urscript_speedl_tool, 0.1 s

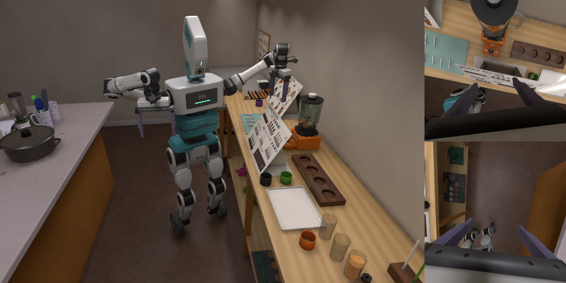R -255 571 1030, 0 100 0, -100 0 -6, 128. L 359 559 1414, 1 100 0, 43 0 -90, 100. Base. Camera 932, -1 51 86, 100 2 0

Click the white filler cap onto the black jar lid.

speedl(in_tool([0.000, 0.000, 0.000, 0.00, 0.00, 0.00]), a=5) # right
rq_move(0) # right
speedl(in_tool([0.000, 0.000, 0.000, 0.00, 0.00, 0.00]), a=5) # left
rq_move(56) # left
set_base([0.000, 0.000, 0.00])
